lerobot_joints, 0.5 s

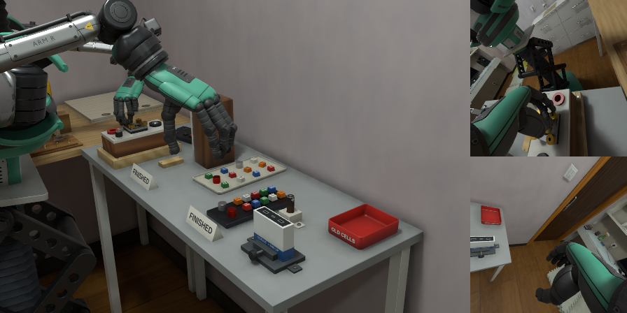R joints 83 138 -54 139 90 -74 48, 261 -479 343, 1 -1 -100, 77 -63 1, 60, tips 15 9 124, 21 84 125, 4 84 125, -12 85 122, -27 87 109. L joints 83 69 -88 83 116 -102 -127, 396 381 116, 0 0 -100, 78 62 0, 1, tips 8 -40 122, 26 -61 126, 6 -52 122, -11 -43 56, -22 -42 51. Torso joints 265. Base. Camera -43 -1185 645, 43 82 -39, 88 -47 -3
{"right_j1.pos": 83.2, "right_j2.pos": 137.7, "right_j3.pos": -53.8, "right_j4.pos": 139.3, "right_j5.pos": 89.7, "right_j6.pos": -74.0, "right_j7.pos": 47.7, "right_grip.pos": 62, "right_thumb_x.pos": 15.2, "right_thumb_y.pos": 9.4, "right_thumb_z.pos": 124.2, "right_index_x.pos": 21.0, "right_index_y.pos": 84.2, "right_index_z.pos": 125.4, "right_middle_x.pos": 4.1, "right_middle_y.pos": 84.5, "right_middle_z.pos": 125.3, "right_ring_x.pos": -12.4, "right_ring_y.pos": 85.1, "right_ring_z.pos": 121.7, "right_little_x.pos": -27.4, "right_little_y.pos": 86.5, "right_little_z.pos": 109.4, "left_j1.pos": 82.6, "left_j2.pos": 68.9, "left_j3.pos": -88.2, "left_j4.pos": 82.6, "left_j5.pos": 115.7, "left_j6.pos": -102.2, "left_j7.pos": -127.4, "left_grip.pos": 1, "left_thumb_x.pos": 8.4, "left_thumb_y.pos": -40.1, "left_thumb_z.pos": 122.2, "left_index_x.pos": 26.0, "left_index_y.pos": -60.9, "left_index_z.pos": 125.9, "left_middle_x.pos": 6.0, "left_middle_y.pos": -51.7, "left_middle_z.pos": 122.2, "left_ring_x.pos": -10.5, "left_ring_y.pos": -42.8, "left_ring_z.pos": 55.8, "left_little_x.pos": -22.1, "left_little_y.pos": -41.9, "left_little_z.pos": 50.6, "t1.pos": 265.2, "forward.pos": 0.0, "left.pos": 0.0, "turn_left.pos": 0.0}

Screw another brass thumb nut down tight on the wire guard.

{"right_j1.pos": 83.2, "right_j2.pos": 137.8, "right_j3.pos": -53.7, "right_j4.pos": 139.4, "right_j5.pos": 89.7, "right_j6.pos": -74.0, "right_j7.pos": 47.7, "right_grip.pos": 63, "right_thumb_x.pos": 15.2, "right_thumb_y.pos": 8.8, "right_thumb_z.pos": 124.4, "right_index_x.pos": 21.0, "right_index_y.pos": 84.6, "right_index_z.pos": 125.5, "right_middle_x.pos": 4.1, "right_middle_y.pos": 84.7, "right_middle_z.pos": 125.3, "right_ring_x.pos": -12.4, "right_ring_y.pos": 84.9, "right_ring_z.pos": 121.7, "right_little_x.pos": -27.4, "right_little_y.pos": 86.6, "right_little_z.pos": 109.4, "left_j1.pos": 82.9, "left_j2.pos": 69.3, "left_j3.pos": -87.8, "left_j4.pos": 82.8, "left_j5.pos": 116.0, "left_j6.pos": -102.7, "left_j7.pos": -127.2, "left_grip.pos": 19, "left_thumb_x.pos": 11.2, "left_thumb_y.pos": -30.3, "left_thumb_z.pos": 123.1, "left_index_x.pos": 25.2, "left_index_y.pos": -68.0, "left_index_z.pos": 125.2, "left_middle_x.pos": 5.8, "left_middle_y.pos": -65.0, "left_middle_z.pos": 123.7, "left_ring_x.pos": -10.5, "left_ring_y.pos": -41.8, "left_ring_z.pos": 58.8, "left_little_x.pos": -22.1, "left_little_y.pos": -40.9, "left_little_z.pos": 53.1, "t1.pos": 265.2, "forward.pos": 0.0, "left.pos": 0.1, "turn_left.pos": 0.0}
